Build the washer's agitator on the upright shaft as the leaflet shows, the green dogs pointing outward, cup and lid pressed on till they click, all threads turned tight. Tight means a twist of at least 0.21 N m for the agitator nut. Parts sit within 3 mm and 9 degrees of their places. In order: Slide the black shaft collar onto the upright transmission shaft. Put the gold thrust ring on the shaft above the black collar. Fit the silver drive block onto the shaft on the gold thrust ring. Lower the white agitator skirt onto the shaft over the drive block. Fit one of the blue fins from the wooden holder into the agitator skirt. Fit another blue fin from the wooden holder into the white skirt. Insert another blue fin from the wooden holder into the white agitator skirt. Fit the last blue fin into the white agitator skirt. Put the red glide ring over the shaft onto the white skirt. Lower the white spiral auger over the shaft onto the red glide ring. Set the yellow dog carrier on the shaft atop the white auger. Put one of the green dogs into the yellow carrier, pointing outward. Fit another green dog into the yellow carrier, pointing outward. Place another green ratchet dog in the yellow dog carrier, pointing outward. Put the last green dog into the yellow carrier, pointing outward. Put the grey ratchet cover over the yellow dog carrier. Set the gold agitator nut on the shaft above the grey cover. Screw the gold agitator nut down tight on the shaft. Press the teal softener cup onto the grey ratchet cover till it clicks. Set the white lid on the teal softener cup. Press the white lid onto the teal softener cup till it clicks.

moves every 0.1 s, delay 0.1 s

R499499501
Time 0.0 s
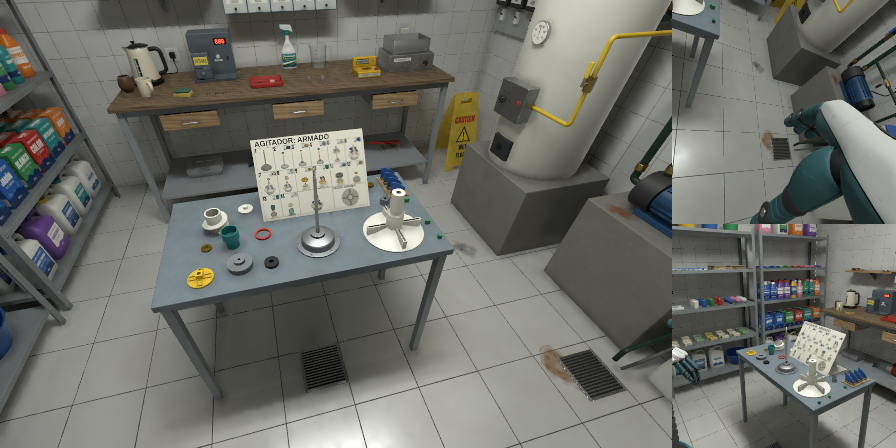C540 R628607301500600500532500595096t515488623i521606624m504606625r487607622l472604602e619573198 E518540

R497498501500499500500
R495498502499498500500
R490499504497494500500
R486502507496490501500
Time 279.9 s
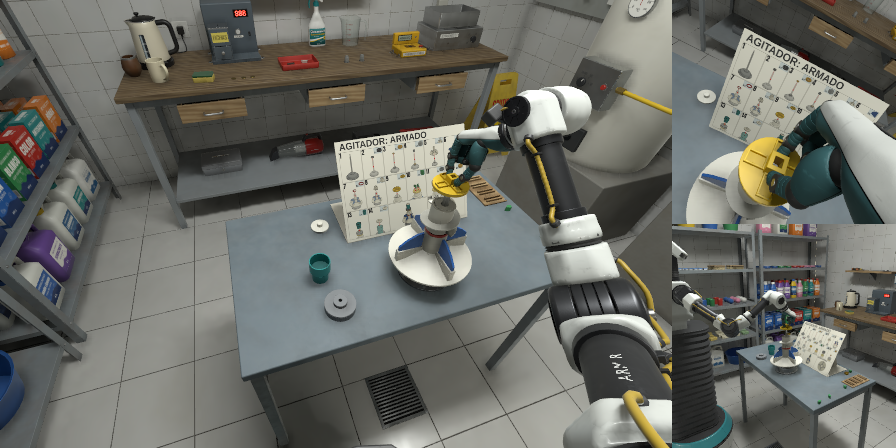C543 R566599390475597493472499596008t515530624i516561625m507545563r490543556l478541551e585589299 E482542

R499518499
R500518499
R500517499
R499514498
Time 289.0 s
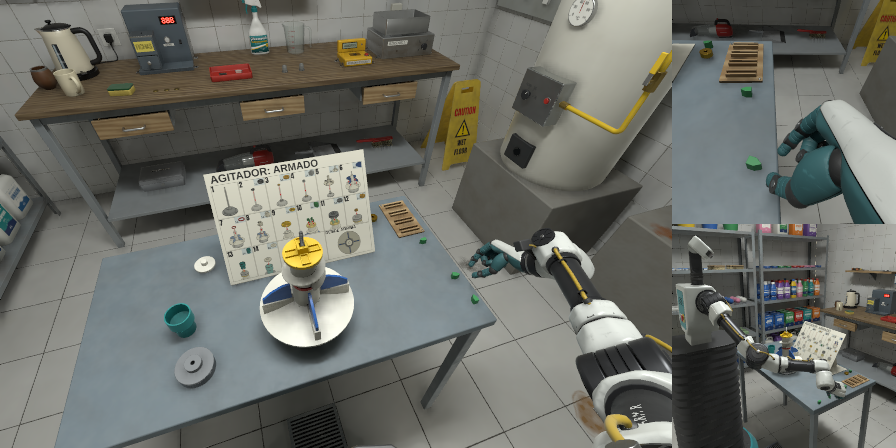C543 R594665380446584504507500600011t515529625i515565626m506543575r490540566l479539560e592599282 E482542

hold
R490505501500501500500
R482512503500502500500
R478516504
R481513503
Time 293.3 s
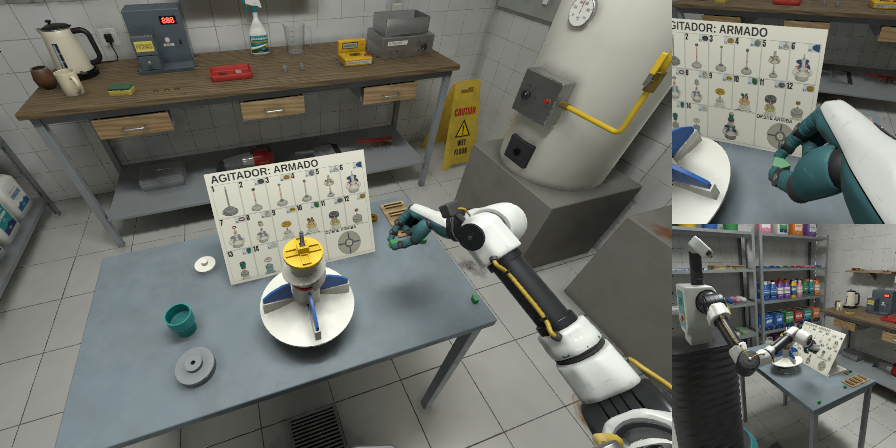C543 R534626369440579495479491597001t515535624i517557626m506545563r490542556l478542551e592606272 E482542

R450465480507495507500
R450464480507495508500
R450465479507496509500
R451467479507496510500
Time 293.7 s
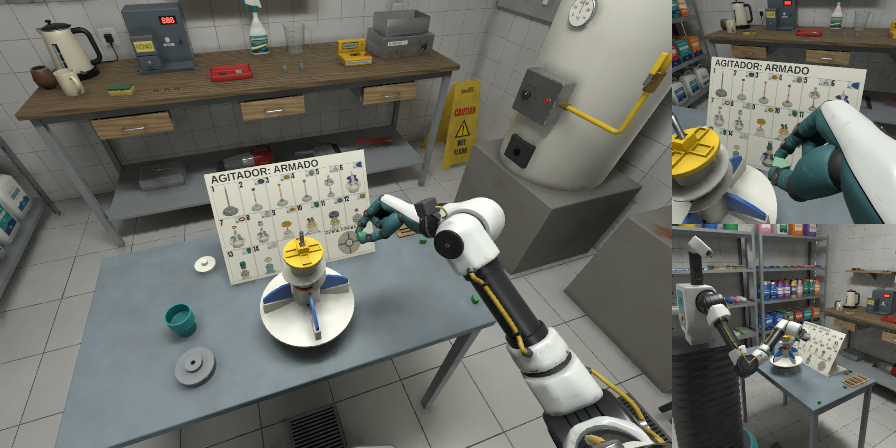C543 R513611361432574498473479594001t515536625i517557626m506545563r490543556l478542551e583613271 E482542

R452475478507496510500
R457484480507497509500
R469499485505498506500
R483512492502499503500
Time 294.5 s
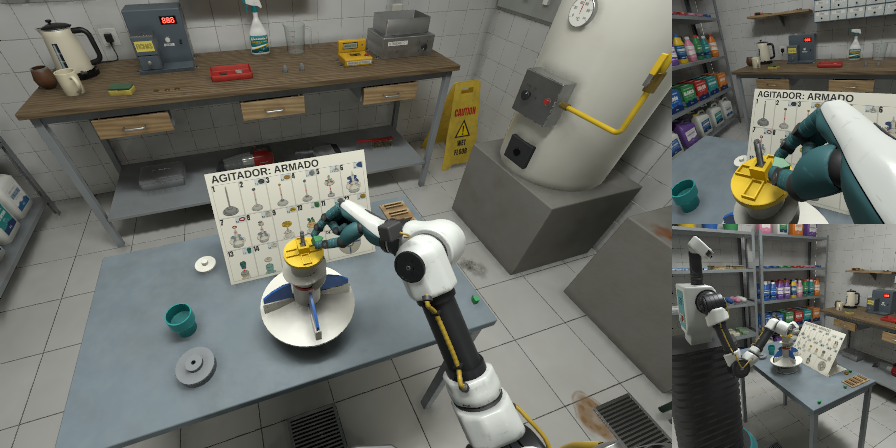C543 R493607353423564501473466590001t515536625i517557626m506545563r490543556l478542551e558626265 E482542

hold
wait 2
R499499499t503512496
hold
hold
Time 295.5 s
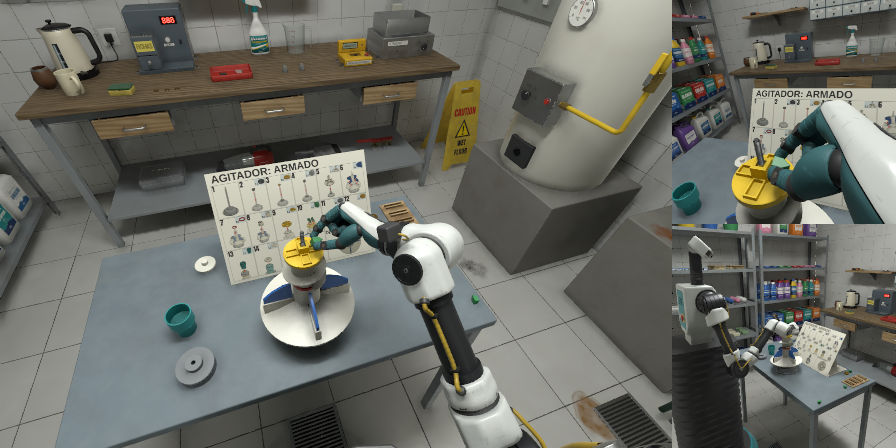C543 R492608353421561501477468592001t516536624i517558626m506545563r490543556l478542551e557627263 E482542

R499503498500504500500
R500501496500507500500
R500499495500510500500
R500498495499510499500
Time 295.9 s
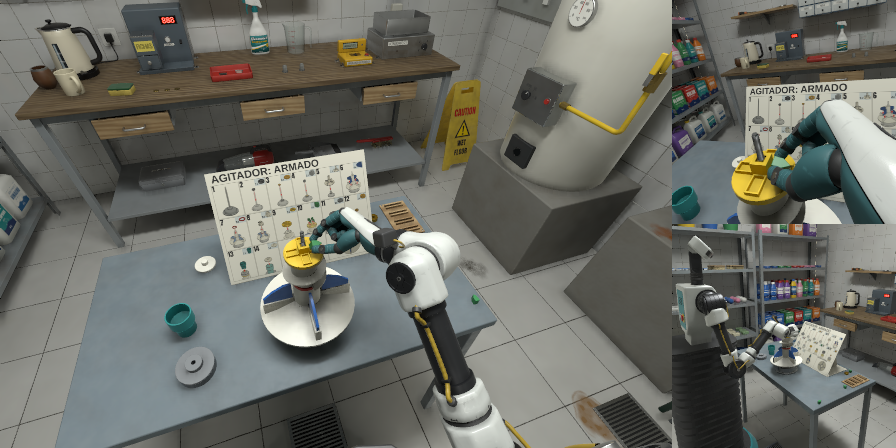C543 R492610353420560505483469594001t516536624i517558626m506545563r490543556l478542551e553629259 E482542

R499497497495507494500
R497497500490504488500
R496498502486503485500
R495498503485502484500
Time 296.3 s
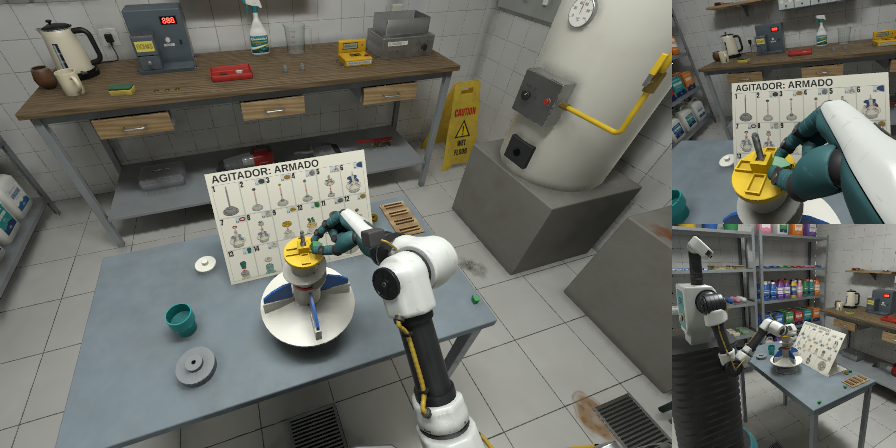C543 R492610352425566509491476596000t516536624i517558626m506545563r490543556l478542551e542630259 E482542

R495498503485502483500
R495497502486502484500
R496498501490500489500
R497499500495498495500
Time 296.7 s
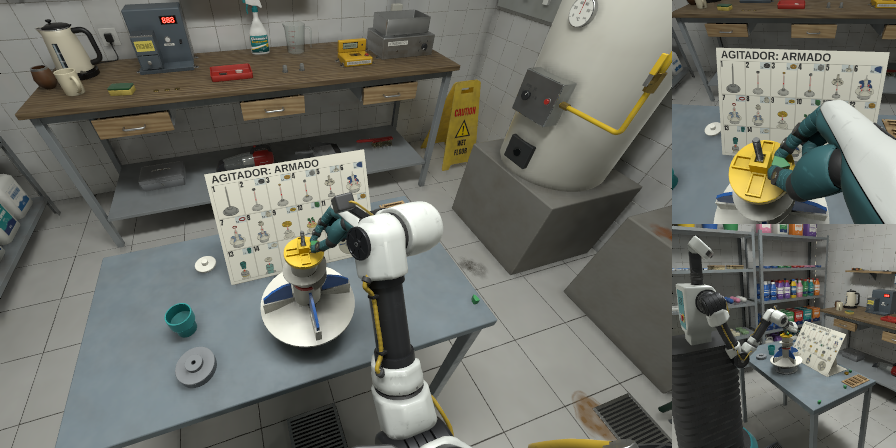C543 R492610353440580497491497600000t516536624i517558626m506545563r490543556l478542551e526625270 E482542

R498501501499491498500
R498500502500487500500
R499500502500489500500
hold
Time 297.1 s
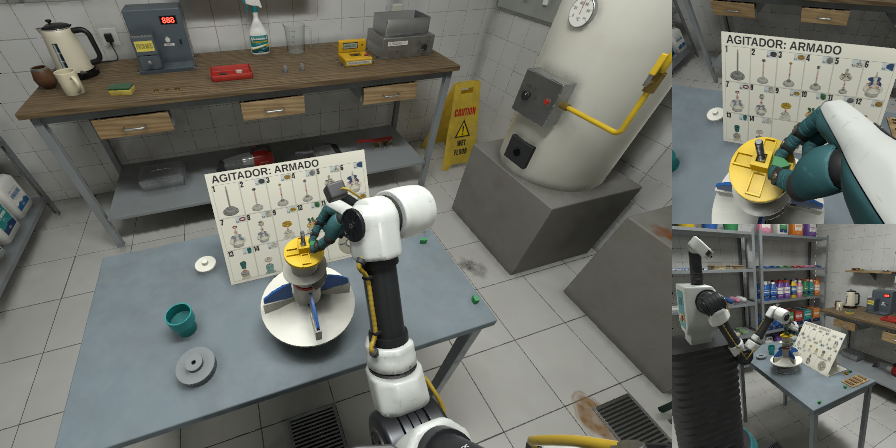C543 R491611354445583490484502599000t516536624i517558626m506545563r490543556l478542551e527623275 E482542

hold
R498499499t500511496
hold
Rt500506498i500494498
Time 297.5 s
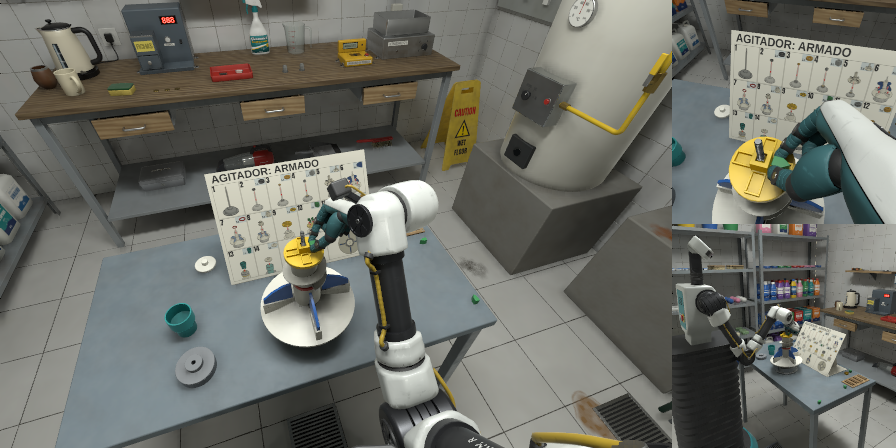C543 R491611354445583486477502597000t516536624i517558626m506545563r490543556l478542551e529623277 E482542

Rt501500500i500501500
Rt501498500i500502500
Rt501496500i500504500
Rt500494500i499506500m500500502r500499502l500499501
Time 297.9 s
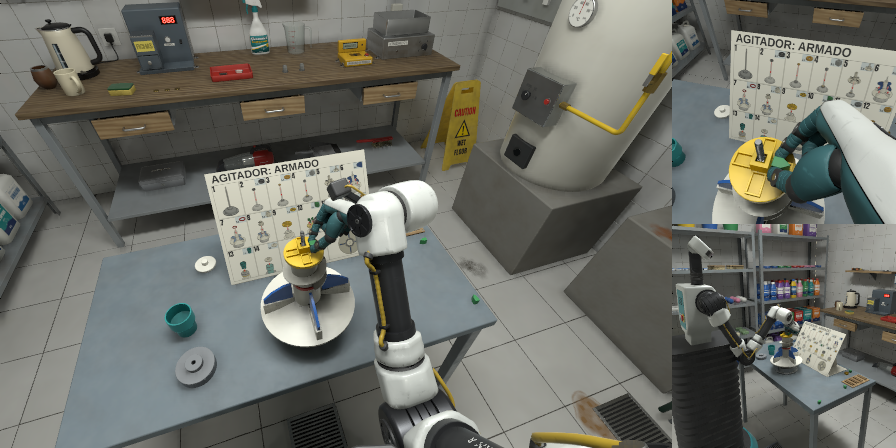C543 R491611354445582486478502597003t516534624i516559626m506545563r490543556l478542551e529623277 E482542

Rt499495500m500497504r500499504l501497503
Rt499498500i499503500m500500505l501498505
Rt499500500m500500504r500499506
Rm500500507l500500502
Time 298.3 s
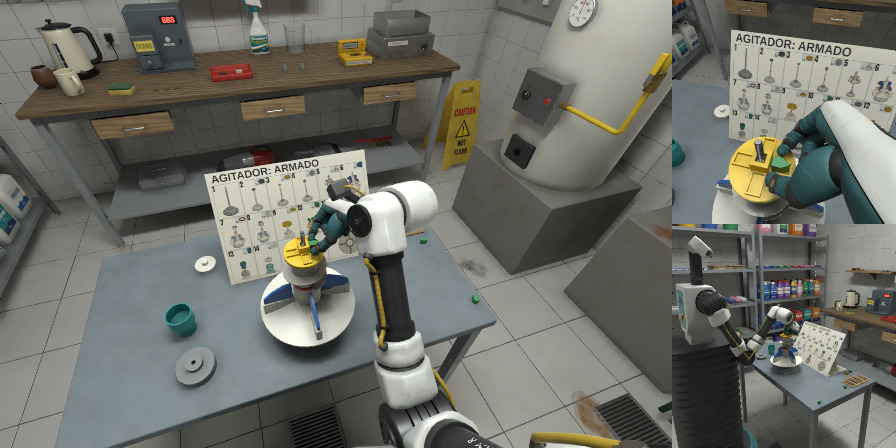C543 R491611354445582486478502597010t516529624i516565626m506543566r490541560l479539554e529623277 E482542

Rr500499505l500500502
Ri500499500m500500505r500500502
Rr500500502l501500502
hold
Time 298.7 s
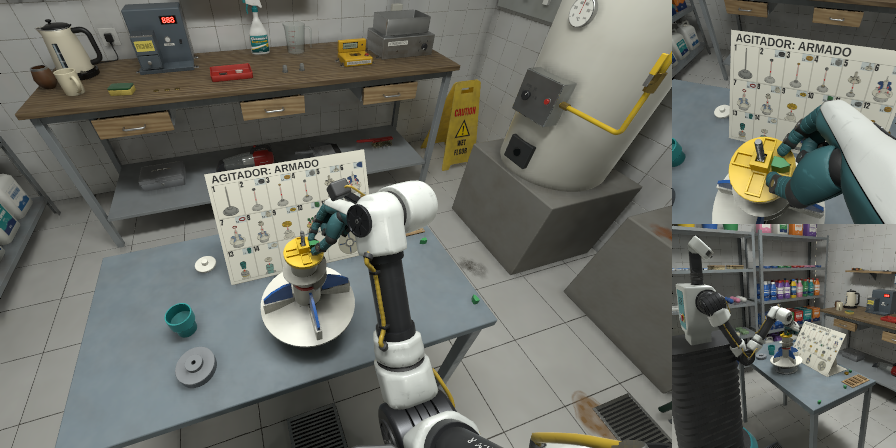C543 R491611354445582486478502597010t515529624i515565626m507543574r490540565l478539557e529623277 E482542

R501496499t500499500i500501500l500500502
R510488501501500500500
R522480504l500500501
R536481506499504496500
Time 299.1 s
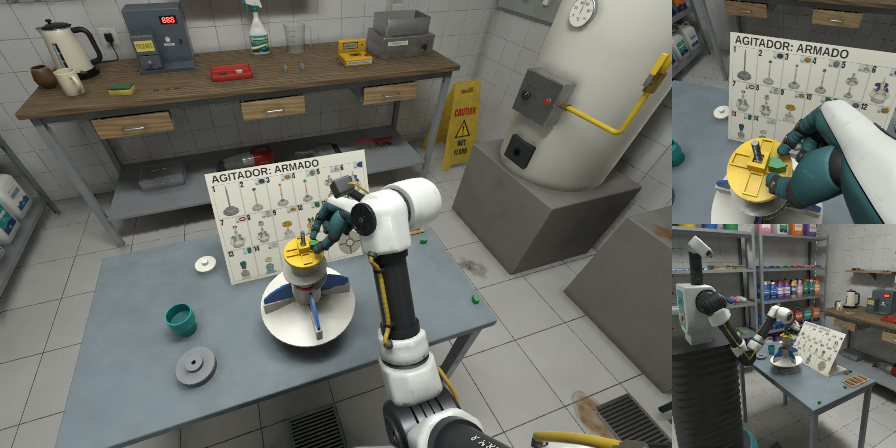C543 R493609354445583486478501597011t515528624i515565626m507544574r490540566l478539559e531623278 E482542

R546490506496509492500
R552506504493515487500
R555519503491519483500
R554528502490522481500
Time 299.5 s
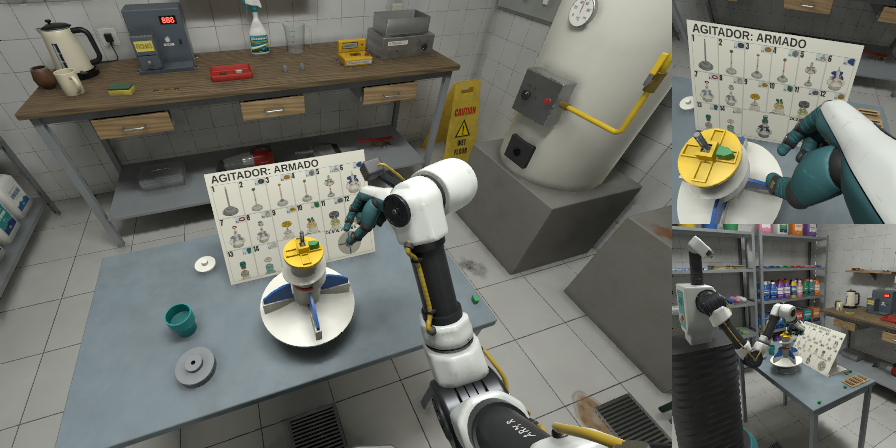C543 R511607357453588488491509599011t515528624i515565626m507544574r490540566l478539559e548620283 E482542

R553532502490523481500
R552534501490523481500
R554536501490523481500
R553536500490523480500
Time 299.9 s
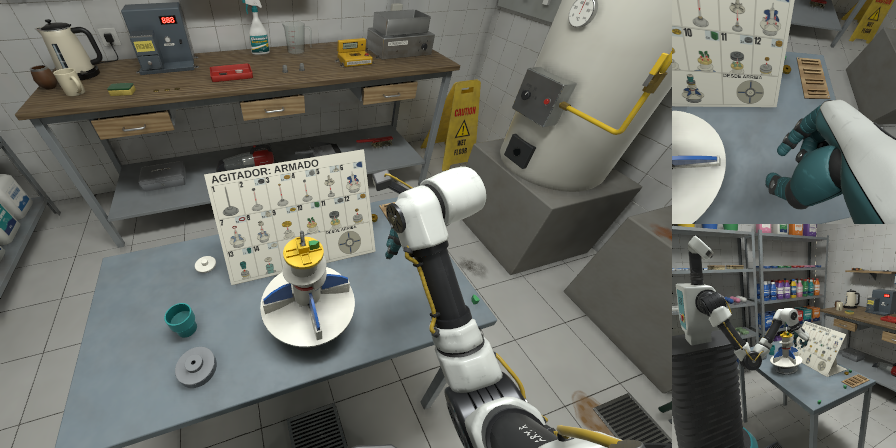C543 R532620358471595487524521595011t515528624i515565626m507544574r490540566l478539559e553621281 E482542

R553537500490523480500
R552537499489523480500
R553537499489523480500
R553536498488524480500
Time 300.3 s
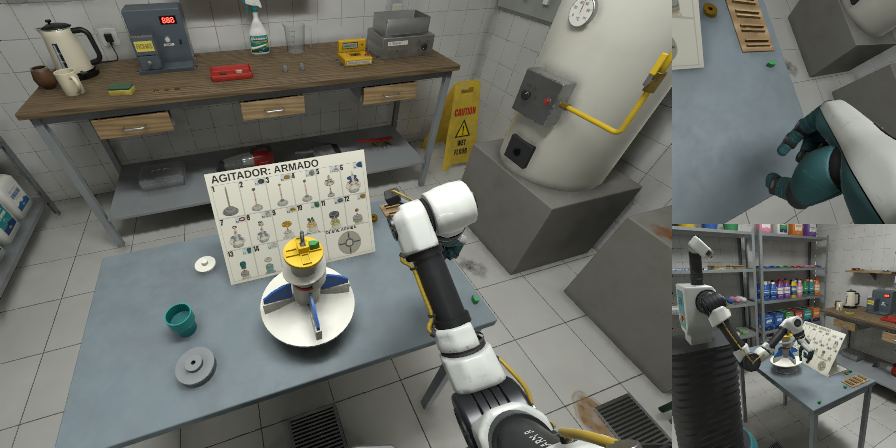C543 R553634357490597479556523579011t515528624i515565626m507544574r490540566l478539559e556621279 E482542

R553535498488524480500
R549532497489522481500
R542527497491519484500
R526516497494512489500
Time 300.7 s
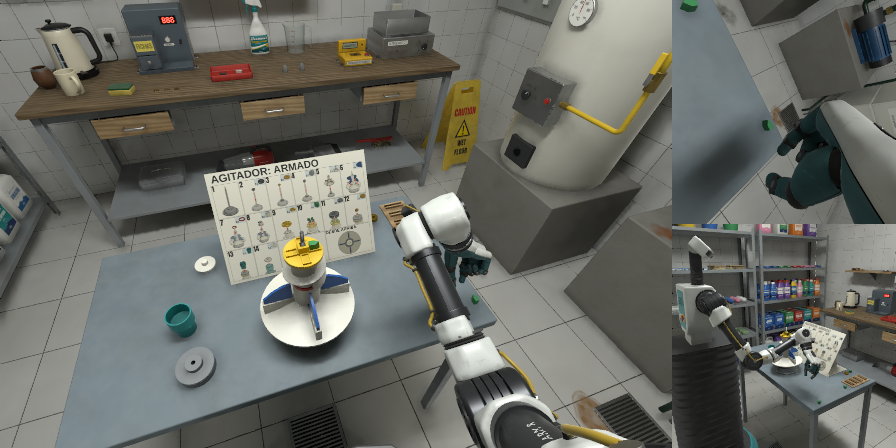C543 R573647356505593465582517555011t515528624i515565626m507544574r490540566l478539559e557620282 E482542

hold
R500500498
hold
hold
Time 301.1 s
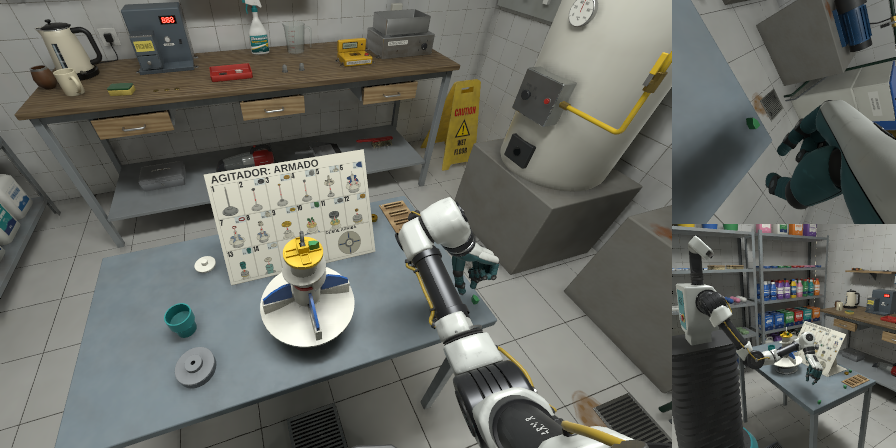C543 R578650355508592461587513548011t515528624i515565626m507544574r490540566l478539559e557618284 E482542

hold
B501500500
B507500500
B518500500
B527500499
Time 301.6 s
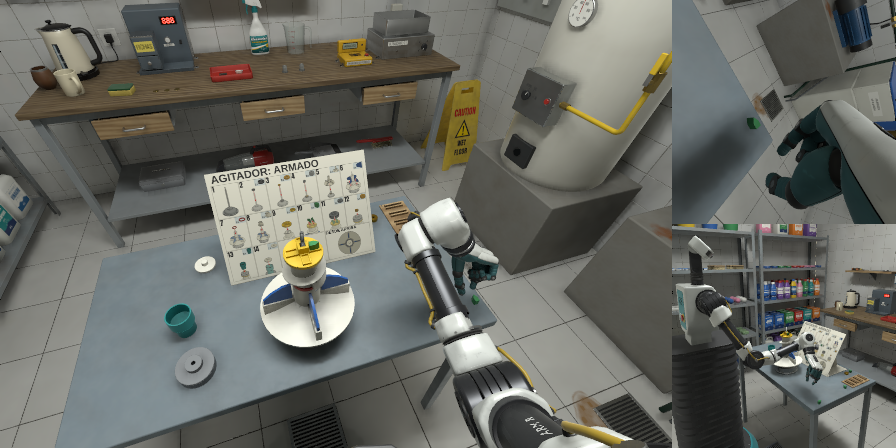C543 R578650356508592461586513549011t515528624i515565626m507544574r490540566l478539559e556619284 E482542

B531500499
B526500500
B514500500
hold
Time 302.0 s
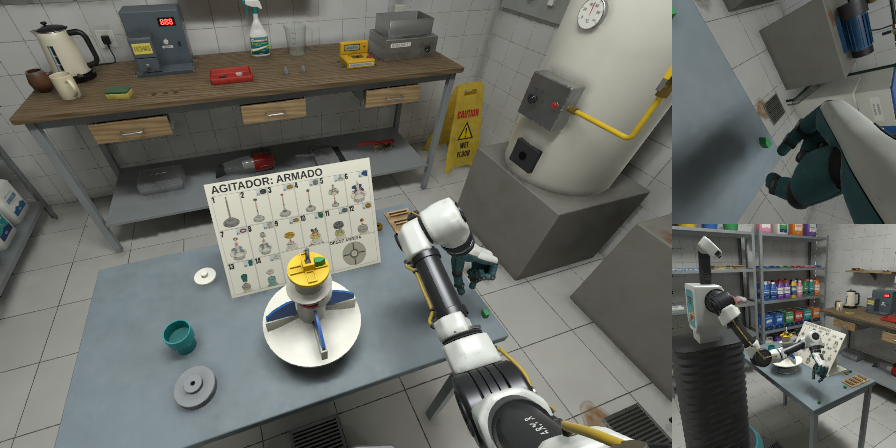C544 R578651355508591460586513549011t515528624i515565626m507544574r490540566l478539559e557618282 E482542

hold
hold
hold
hold
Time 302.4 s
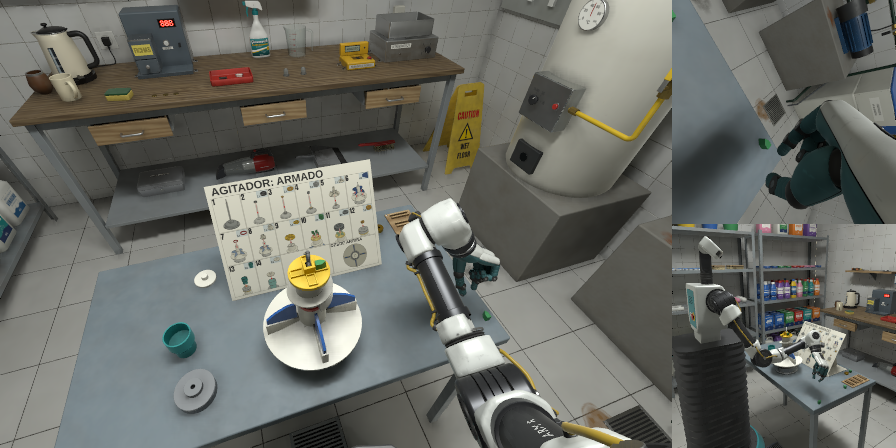C543 R578650355508592461586513549011t515528624i515565626m507544574r490540566l478539559e557619284 E482542

hold
hold
hold
R500497498
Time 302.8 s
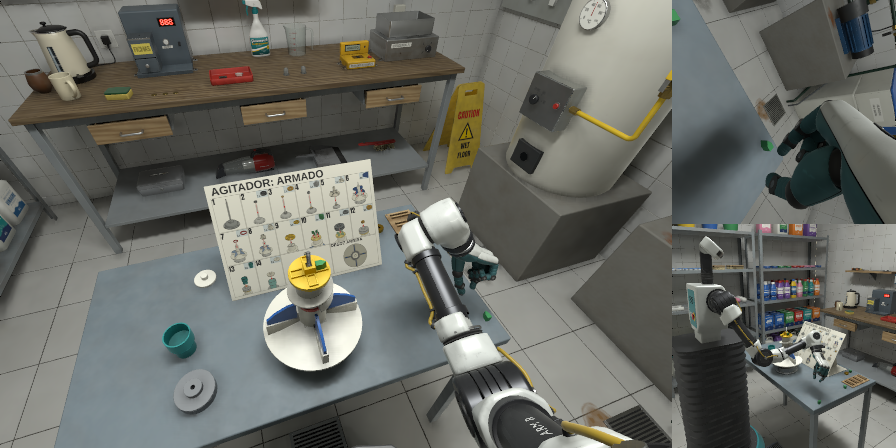C544 R578651355508592461586513549011t515528624i515565626m507544574r490540566l478539559e556618283 E482542

hold
hold
R508504499498504497500
R517511498496508494500
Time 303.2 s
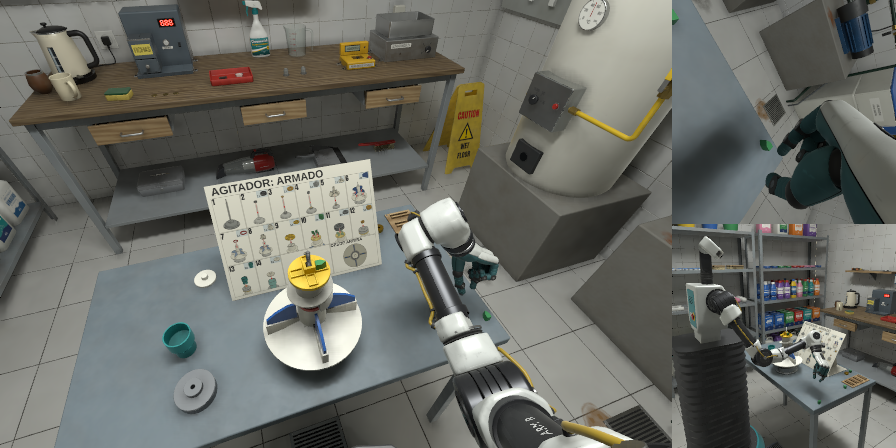C543 R578650356508592461586513549011t515528624i515565626m507544574r490540566l478539559e556618284 E482542

R527517497494512490500
R530519497494513489500
R529518497495512489500
R525515496496510491500
